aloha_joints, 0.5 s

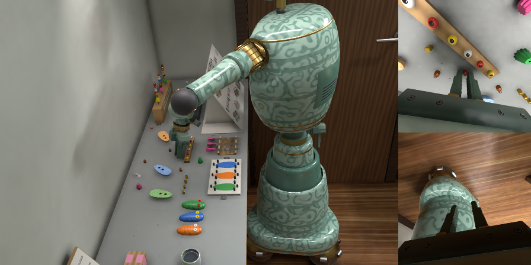R joints 6 36 -79 45 -81 27 -156, 52 -325 470, -23 30 -93, -80 -60 1, 30. L joints 54 87 -91 124 65 -75 -40, 294 451 817, 10 24 -97, -91 42 1, 11. Torso joints 341. Base. Camera -776 1351 1866, 59 -58 -56, -75 -66 -11
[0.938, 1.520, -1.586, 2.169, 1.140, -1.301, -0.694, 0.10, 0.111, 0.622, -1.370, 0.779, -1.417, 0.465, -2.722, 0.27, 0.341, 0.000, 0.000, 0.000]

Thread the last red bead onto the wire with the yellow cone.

[0.984, 1.569, -1.527, 2.250, 1.259, -1.410, -0.675, 0.00, 0.111, 0.621, -1.370, 0.778, -1.416, 0.466, -2.725, 0.27, 0.341, 0.000, 0.000, 0.000]
